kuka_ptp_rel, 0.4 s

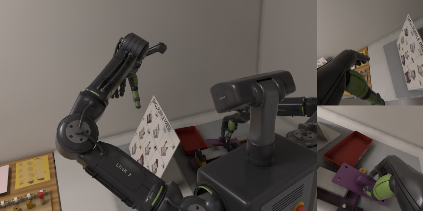R joints 91 79 -101 104 -106 42 -126, 504 -371 96, 5 35 -94, 96 -26 -5, 4, tips 15 32 124, 16 57 126, 6 45 63, -10 43 56, -22 42 51. L joints 134 32 -86 90 96 -98 59, 456 117 469, 0 0 -100, -100 0 0, 96, tips 15 12 123, 21 -106 124, 4 -106 125, -13 -107 122, -28 -104 102. Torso joints 438. Base. Camera -400 550 912, 75 -48 -45, -57 -82 -8

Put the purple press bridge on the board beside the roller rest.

R: PTP_REL {A1 4.14, A2 -4.02, A3 1.53, A4 4.47, A5 -10.97, A6 15.99, A7 5.91}
R: GRIP(0.0)
